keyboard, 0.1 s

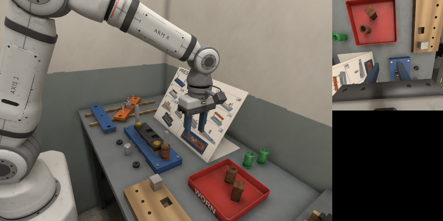R 103 317 509, 1 100 0, -85 1 -53, 46. Base. Camera 490, 2 44 90, 100 -4 0

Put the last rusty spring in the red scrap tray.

> a21 f1 w7
